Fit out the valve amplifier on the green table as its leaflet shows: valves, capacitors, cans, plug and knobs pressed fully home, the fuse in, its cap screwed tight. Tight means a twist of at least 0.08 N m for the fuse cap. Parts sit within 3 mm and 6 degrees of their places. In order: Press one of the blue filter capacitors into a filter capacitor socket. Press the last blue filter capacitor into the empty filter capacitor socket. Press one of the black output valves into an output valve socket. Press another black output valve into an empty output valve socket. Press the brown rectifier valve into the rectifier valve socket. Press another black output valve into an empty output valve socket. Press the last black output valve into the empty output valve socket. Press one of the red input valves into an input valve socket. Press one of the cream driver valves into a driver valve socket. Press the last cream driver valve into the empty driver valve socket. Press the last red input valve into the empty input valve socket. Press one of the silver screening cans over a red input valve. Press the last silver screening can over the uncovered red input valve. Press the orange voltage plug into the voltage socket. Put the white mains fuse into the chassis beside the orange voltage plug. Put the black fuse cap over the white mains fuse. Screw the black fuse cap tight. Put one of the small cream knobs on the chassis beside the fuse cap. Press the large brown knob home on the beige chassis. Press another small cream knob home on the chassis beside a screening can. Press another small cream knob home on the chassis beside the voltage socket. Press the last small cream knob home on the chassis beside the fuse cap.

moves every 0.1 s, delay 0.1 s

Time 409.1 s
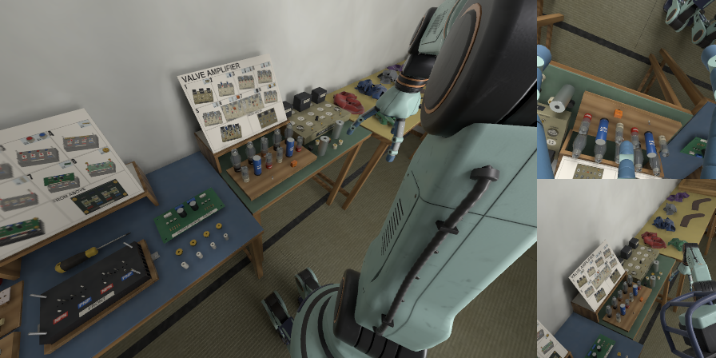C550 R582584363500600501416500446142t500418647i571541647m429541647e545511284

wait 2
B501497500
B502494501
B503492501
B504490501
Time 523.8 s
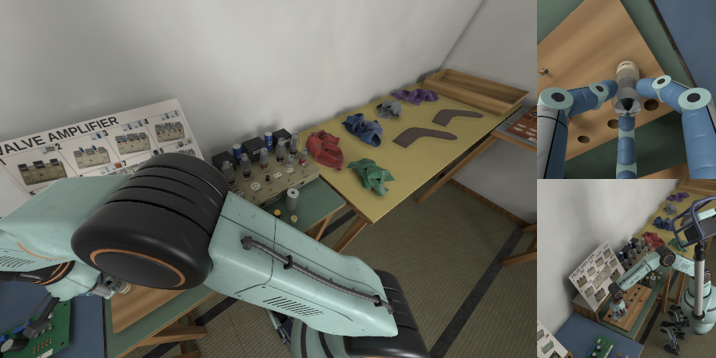C550 R396634271500600500415500552023t500482646i517510646m481511646e477540270

R506476508t500528482
R511471517i464480471
R519471529
R525476537
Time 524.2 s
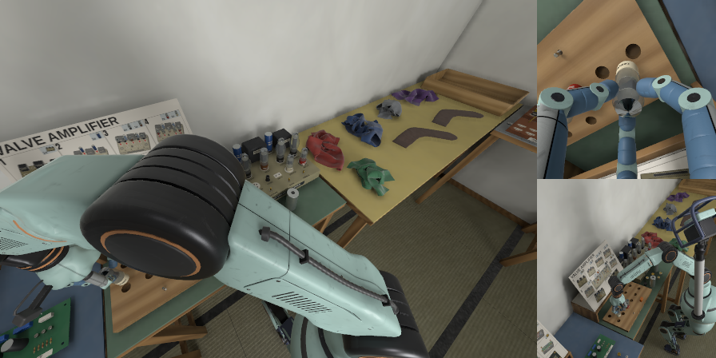C550 R399623277500600500415500552023t500483646i517510646m482512646e481536272

R528481540
R530485540
R532487541
R533488541
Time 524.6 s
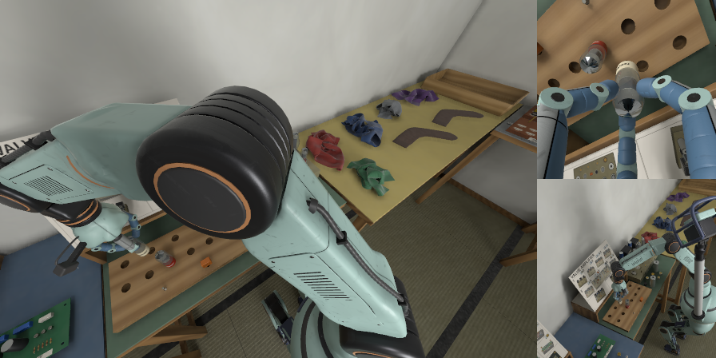C550 R412615294499600499415500552023t500483645i517510646m482512646e492528278

R533490540
R534492539500501499500
R535494538
R537494538
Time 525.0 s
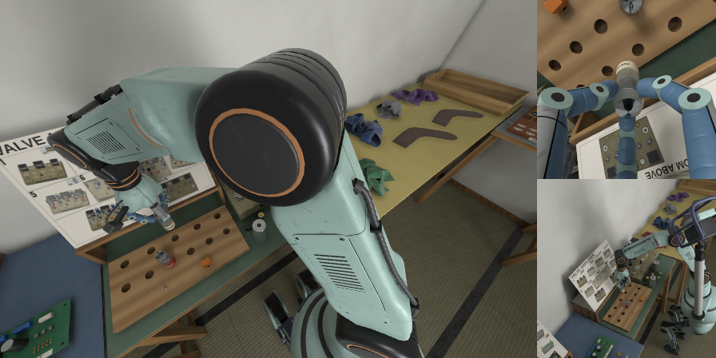C550 R426611312500600499415500553023t500483645i517510646m482512646e503523283

R538495538
R538496536
R538498535
R540499535
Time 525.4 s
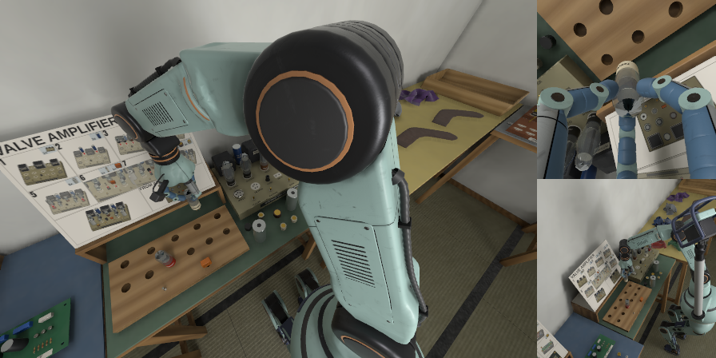C550 R442609329500600499415500553023t500483645i517510646m482512646e512519286

R541500534
R541501533
R541503532t500527483i464481471m536477471
R542504531
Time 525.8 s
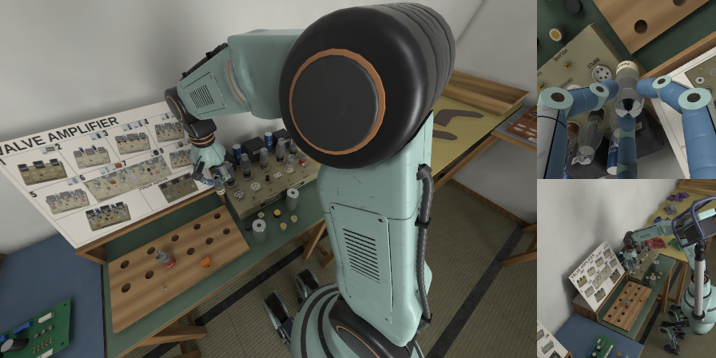C550 R460610344500600499415500553023t500483645i517510646m482512646e519517288

R543507530
R543510529
R539516525
R532519520
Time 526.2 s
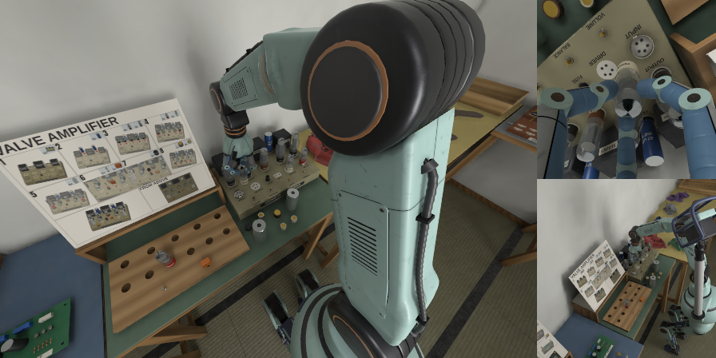C550 R478614357500600499415500553023t500483646i517510646m481511646e524517291

R521519513500500500500
R510516506
R503509502
hold
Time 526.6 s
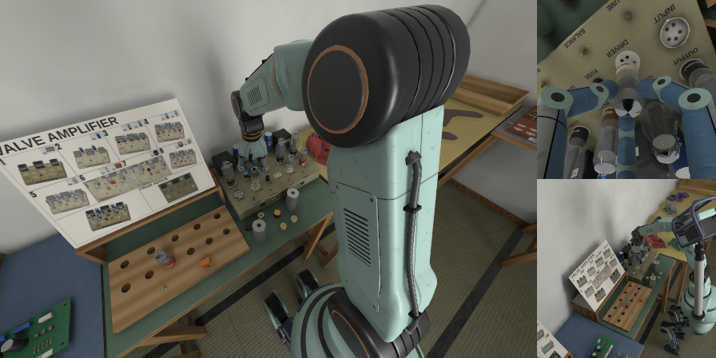C550 R486621362500600499415500553023t500483646i517510646m481511646e524518295

R500500500
hold
hold
R499501498502500500500
R499502495503500500500m537478470
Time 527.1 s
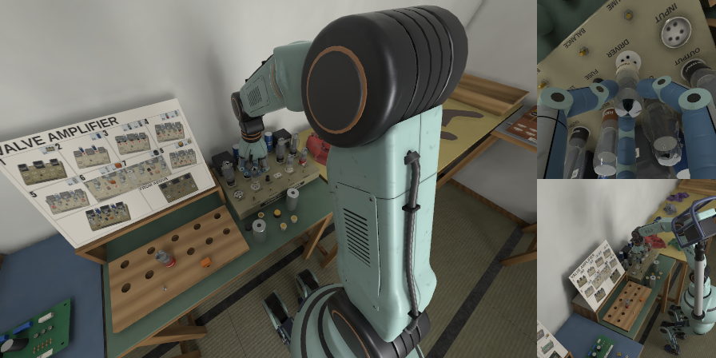C550 R486621362500600500415500553023t500483646i517510646m481511646e524518295

R499503495503500500500
R499504497
R500505499
R500506501
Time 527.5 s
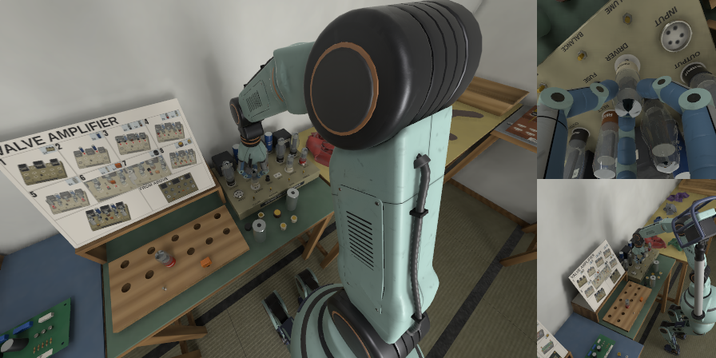C550 R486623360500600503415498553023t500483646i517510646m481511646e525517293

R500506500
R500506500
R500508500
R501509500
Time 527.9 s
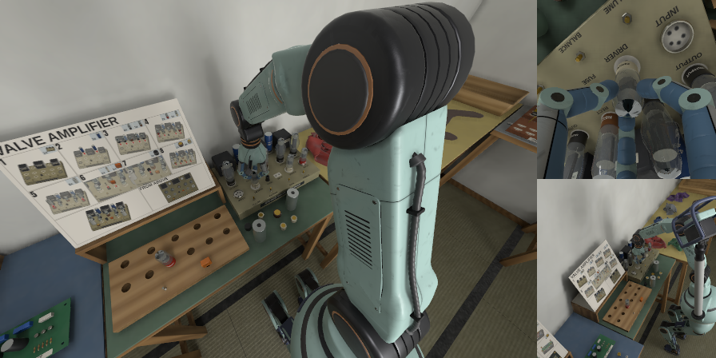C550 R486625361500600503415498553023t500483645i517510646m481511646e524518294

R501509500
R500510500
R500512500
R500514499t500528482i466479472m536479472
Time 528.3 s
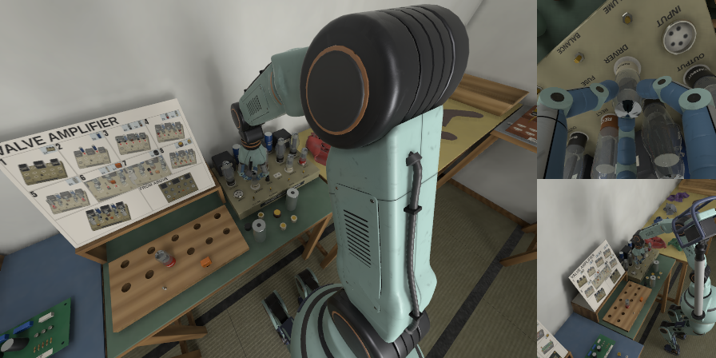C549 R486626361499600504415498553023t500483645i516510646m481511646e524518295

R500512499
R500514499
R500500500
hold
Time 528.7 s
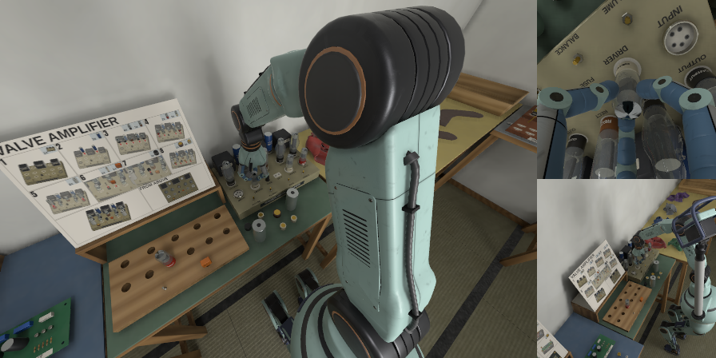C549 R486627361499600504415497553023t500483645i516510645m481511646e523518296

hold
hold
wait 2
R500500499
R500499499
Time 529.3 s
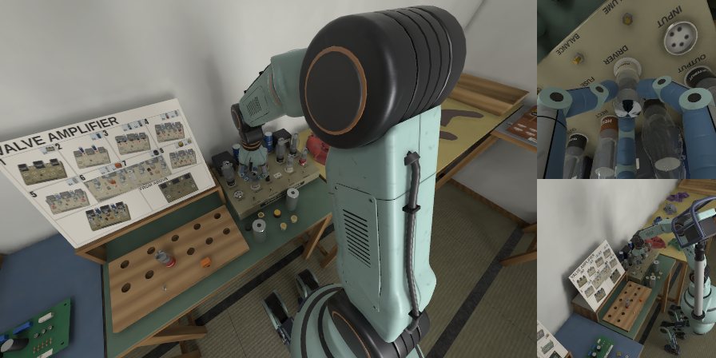C550 R486627361500600503415498553023t500483645i516510645m481511646e524518295

hold
R500499500
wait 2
Rt500515493i480488489m520488489
R500498500t500501500i499500500m501500500
Rt500498500i502501500m498501500
Rt500496500i503502500m497502500
Rt500489500i509505500m492505500
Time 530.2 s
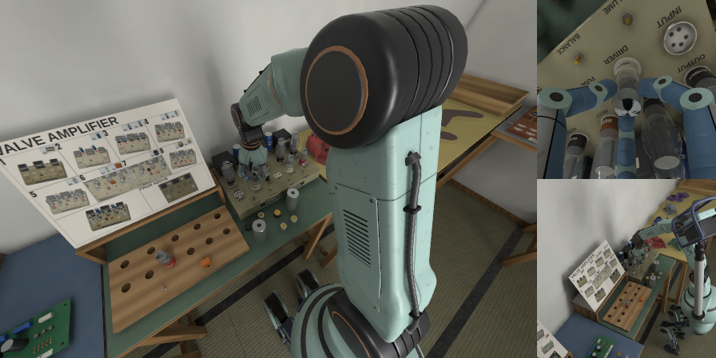C550 R486626361500600503415498553027t500481646i518511646m479512647e524518295

Rt500486500i511506500m490506500
Rt500489500i509504500m494503500
Rt500495500i504502500
Rt500499501
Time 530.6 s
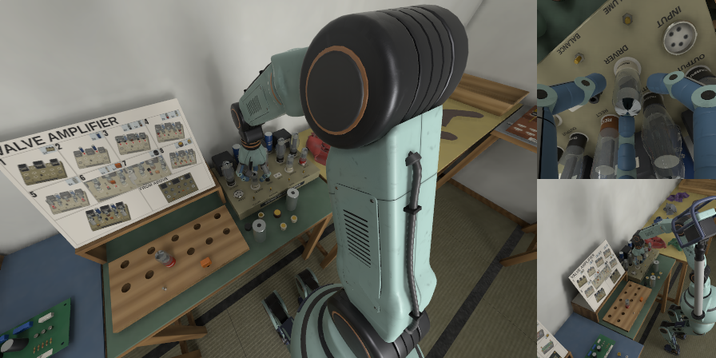C550 R486626361500600503415498553049t500468646i528516646m471517647e524518295

hold
R500499500
R500498500
R500493500
R500487500
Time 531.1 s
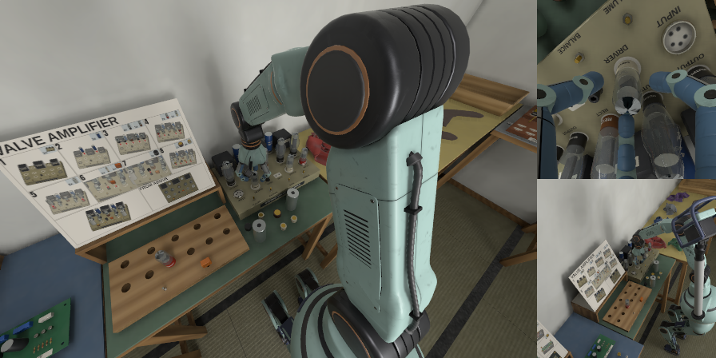C550 R486625361500600503415498553051t500467647i529517646m471517646e524518295

R498479497
R494471493
R485470484
R475476473
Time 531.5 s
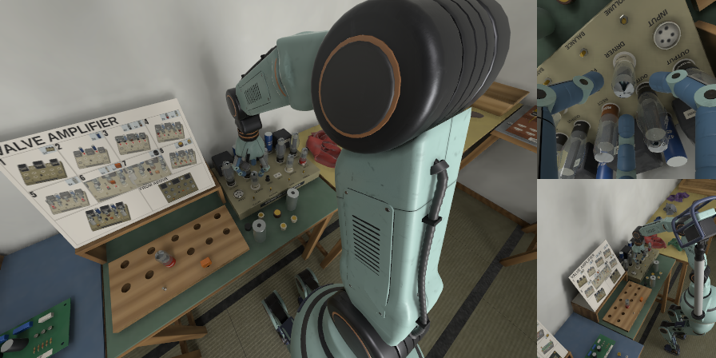C550 R484615358500600503415498553051t500467647i529517646m471517646e526516291

R467483465
R464490462
R463496460499500500500
R463499460
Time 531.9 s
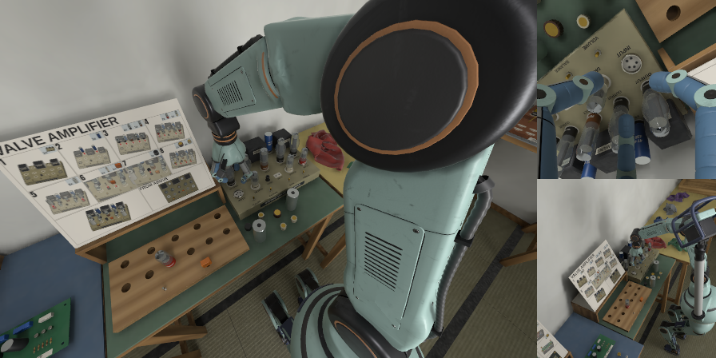C550 R470608343500600504415498553051t500467647i529517646m471517646e526513284

R463502461498500500500
R463504460
R463506460
R463507460
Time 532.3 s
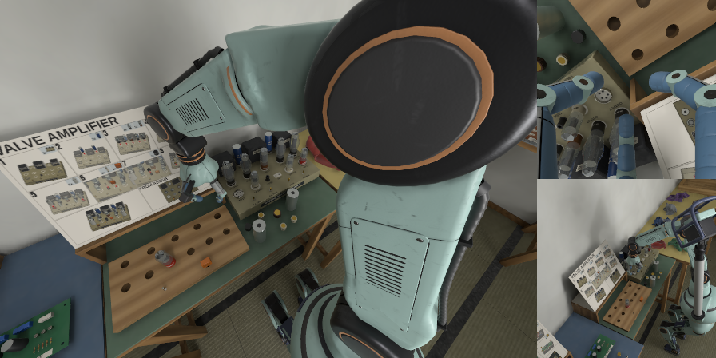C550 R454609325501600502415499553051t500467647i529517646m471517646e523513281

R463509461
R464511462498500500500
R464513461
R464515461499499501500
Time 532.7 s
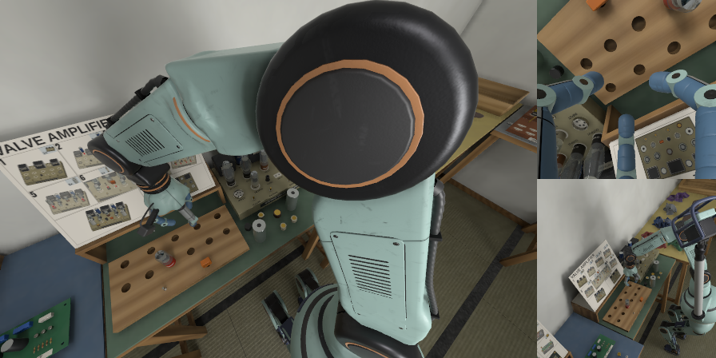C550 R438614307501600501415501553051t500467647i529517646m471517646e514516280

R467517464
R469520468
R476521475
R486519485
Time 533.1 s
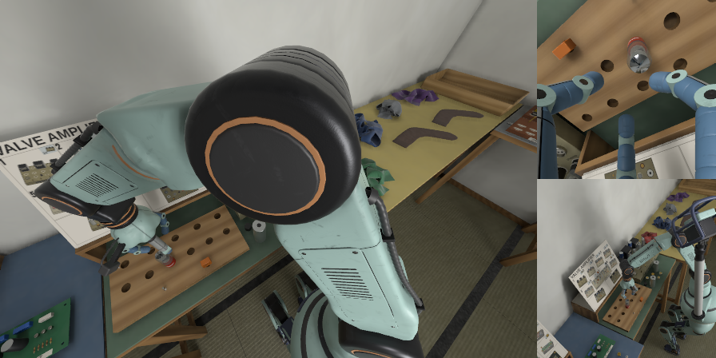C550 R425621292501600501415500552051t500467647i529517646m471517646e503521278

R494513493
hold
hold
hold
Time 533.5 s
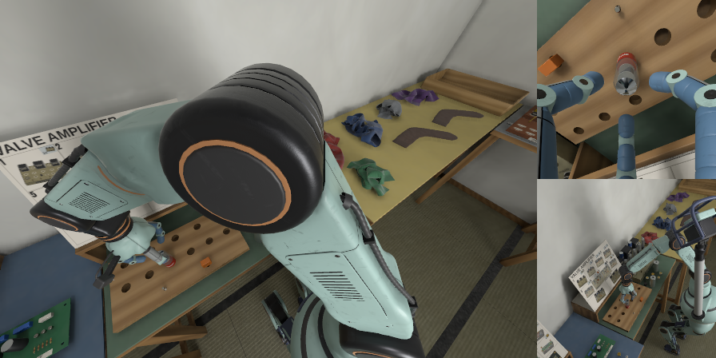C550 R422626289500600500415500552051t500467647i529517646m471517646e498524278

hold
R501511500t500506500i496498500m504498500
R501521500
R501521500t500506500i496498500m504498500
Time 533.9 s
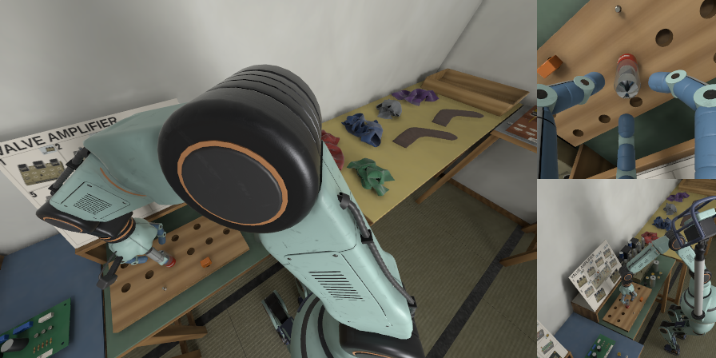C550 R422629289500600500415500552047t500469647i527516646m472516646e498524278

R500515500t500506500i496498500m504498500
R501509500t500505500i496498500m504498500
R500503500t500506500i496497500m504498500
Rt500506500i496497500m504498500
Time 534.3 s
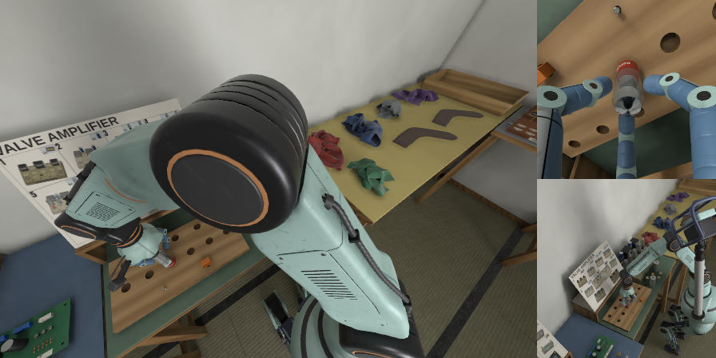C550 R423635289500600500415500552035t500477647i523514646m477514646e495526278

Rt500505500i496497500m504498500
Rt500506500i496498500m504498500
Rt500501500i499500500m500499500
Rt500512494i486492493m514491493
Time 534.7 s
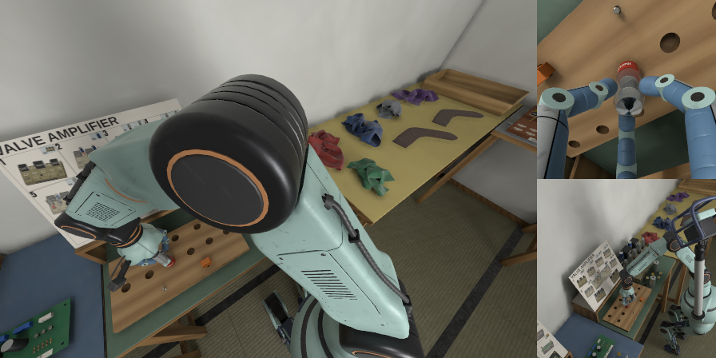C550 R422635289500600500415500552027t500482647i520512647m480512647e495526278

R500499500t500523486i472483481m528483481
R500493500t500531480i464478471m537479471
R501484501t500529481i465479472
R505474506t500528482
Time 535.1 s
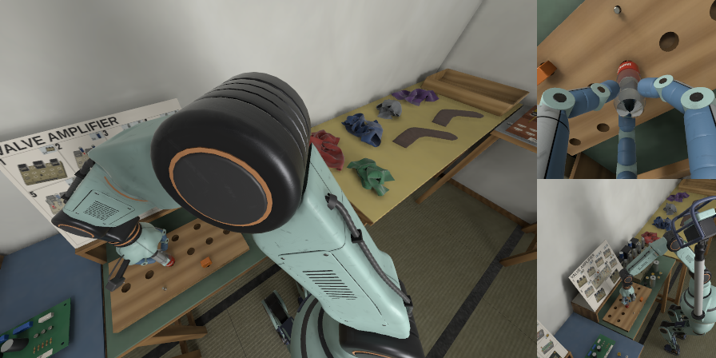C550 R423632289500600500415500552023t500484646i518510646m481512646e496525278

R510467513i465480473m535479473
R518466523
R525470531499501500500
R529476536
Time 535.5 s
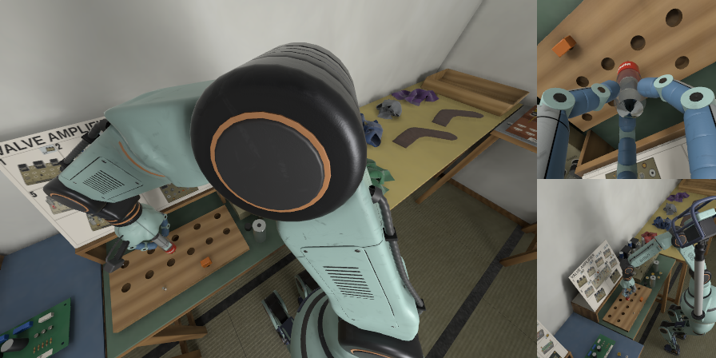C550 R428619297500600500415500552023t500484646i518510646m481512646e504521279

R530482538
R531486540
R532488540
R533492540
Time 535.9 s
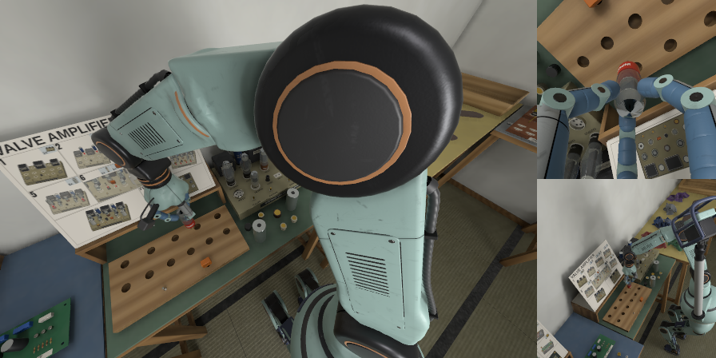C550 R441611314500600499415500553023t500484646i518510646m481512646e514516281

R533495540
R532498540
R532500540i465481472m535478472
R532505540
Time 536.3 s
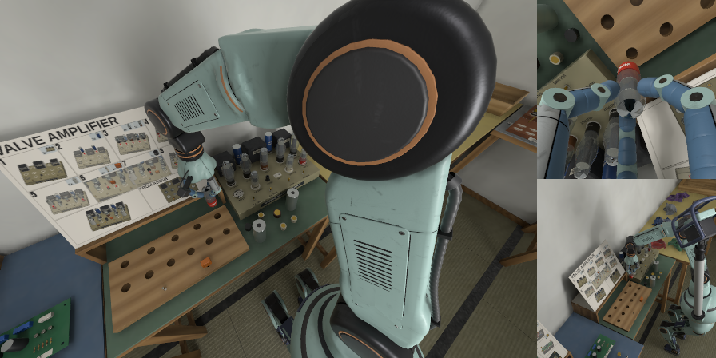C550 R455609332500600499415500553023t500484646i518510646m481512646e520515284

R531510539
R527517534
R522522527
R514522516
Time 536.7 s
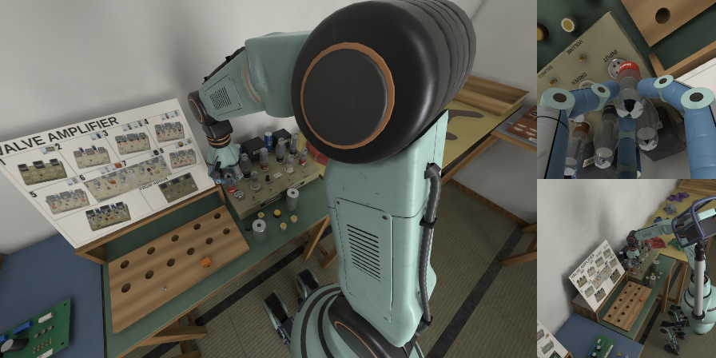C550 R468615348500600499415500553023t500484646i518511645m481512646e521516289

R506518507
R501510502
hold
hold
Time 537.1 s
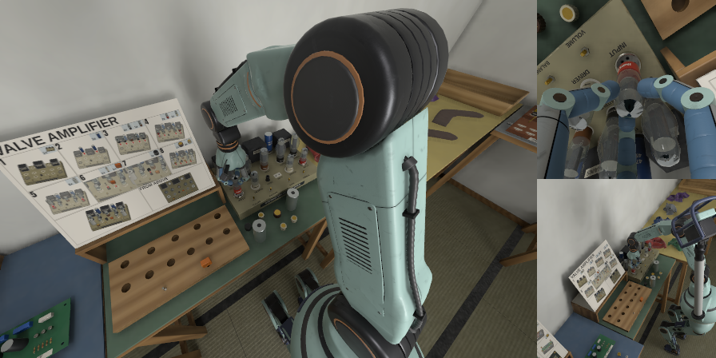C550 R470621351500600500415500553023t500484646i518511645m481512646e520518292

R500500499
R500502498501501500500
R500503497502501500500
R500504497i465482473
R500505499
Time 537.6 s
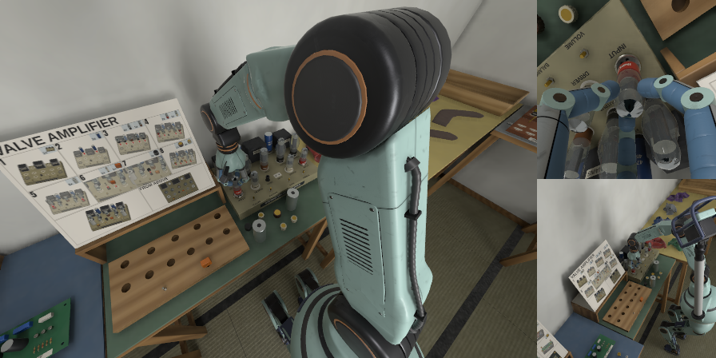C550 R470622350500600501416499554023t500484646i518511645m481512646e520518292

R500506500
R501506500
R500506499
R500507499
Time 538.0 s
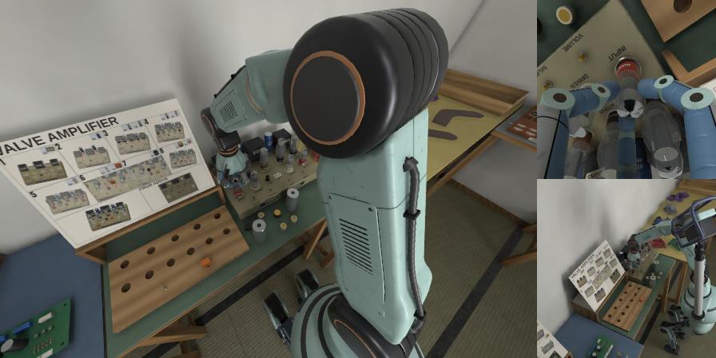C550 R470624350500600502416499554023t500484645i518511645m481512646e520518292

R500509500
R500508500
R500509500
R500511500
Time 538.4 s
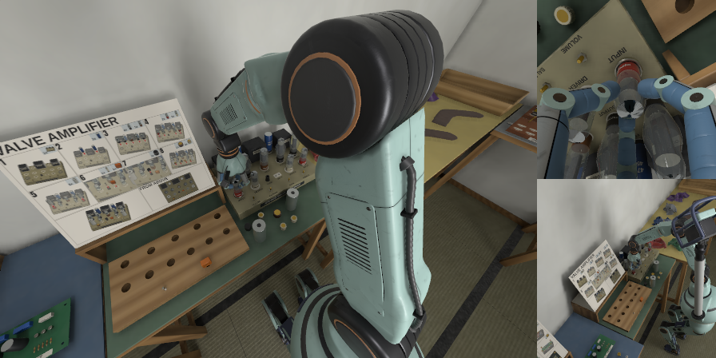C550 R470626350500600502416499554023t500484645i517511645m481512645e519519293

R500513500i466480473m535479473
R500513500
R499513499
R499500501500500500500
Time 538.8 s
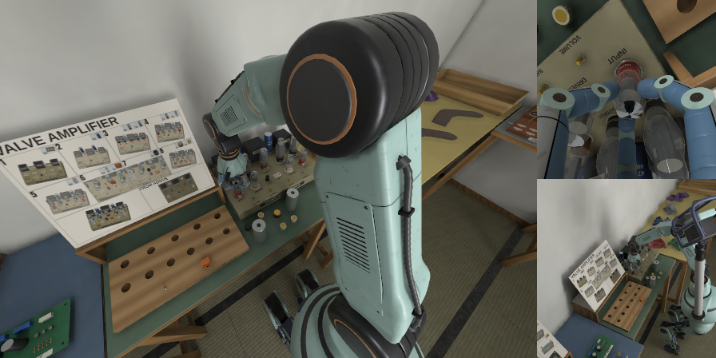C549 R470627350500600502416498554023t500485645i517511645m481512645e519519293

R499500500
hold
hold
hold
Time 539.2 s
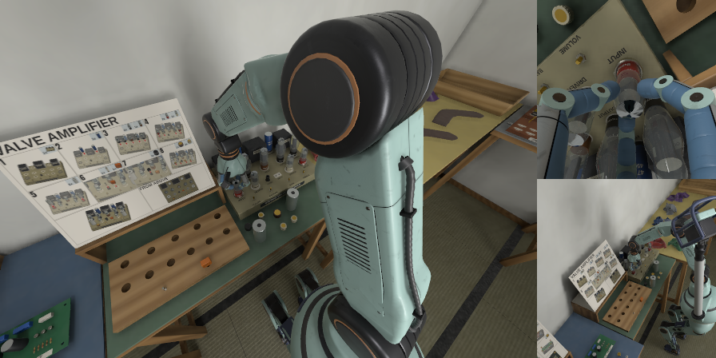C550 R470627350500600503416499554023t500484645i517511645m481511645e519519293

hold
R500500499499500499500
R500499499
R499499500
hold
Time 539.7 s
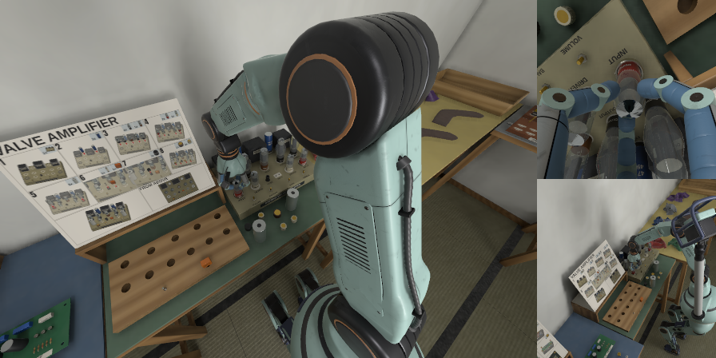C550 R471627350501600502415500553023t500484645i517511645m481511645e519519293

hold
Rt500522487i473484482m528484482
Rt500508497i490494496m510494496
Rt500499500i501500500m499500500
R500499499t500497500i502502500m498501500
Rt500496500i504502500m496502500
Rt500479500i516509500m486509500
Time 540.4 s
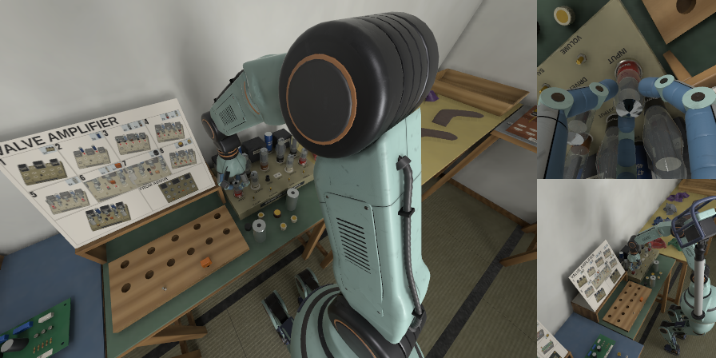C550 R470626350501600502416500554028t500482646i519512646m478512646e519519293

Rt500479501i516509501m482511500
Ri512506500m488507500
Rt500494500i505502500m497502500
Rm502499500
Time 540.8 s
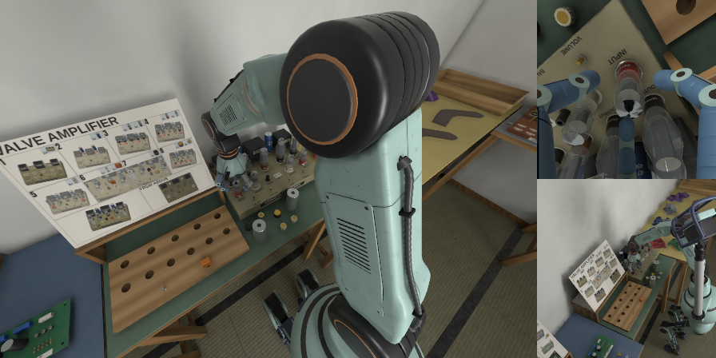C550 R470626350501600502416500554063t500462647i533520646m464521646e519519293

hold
R500498500m501499500
R500495500
R500489500
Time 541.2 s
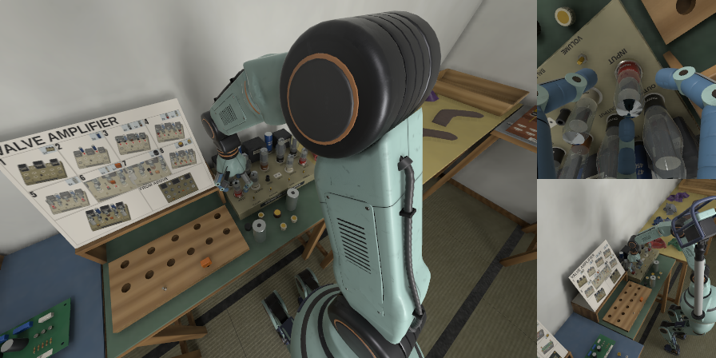C550 R470626350501600502416500554064t500460647i534519646m465520646e519519293

R501483500
R503476495
R507472488500498500500
R514479477500492500500
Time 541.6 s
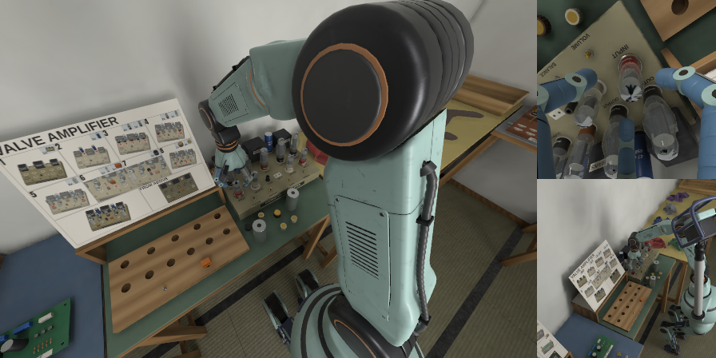C550 R471617348501600502415500553064t500460647i534519646m465520646e522517290

R519488469499487500500
R519496468499483500500
R517501472499482500500
R515505475499482500500
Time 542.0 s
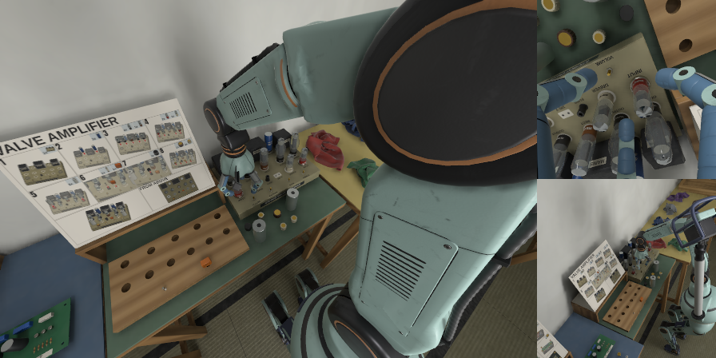C550 R479613336500600502406499534064t500460647i534519646m465520646e531511279

R515507475499482500500
R516510473499481500500
R518514471499482500500
R518521470499486500500
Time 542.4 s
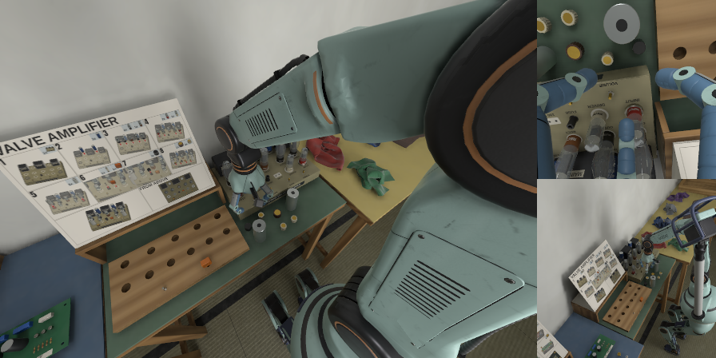C550 R486617325499600501400499507064t500460647i534519646m465520646e537508272

R516525472499490499500
R511524481499494499500
R506519490
R502511497
